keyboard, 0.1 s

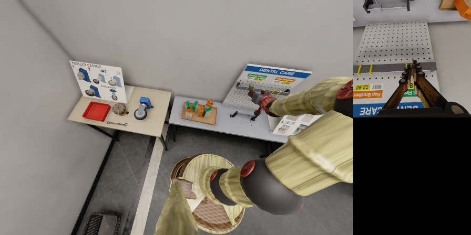R 502 637 490, 15 59 79, -98 0 19, 3. Base. Camera 940, 0 90 43, 100 0 0

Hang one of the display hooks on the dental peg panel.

> f2 x3
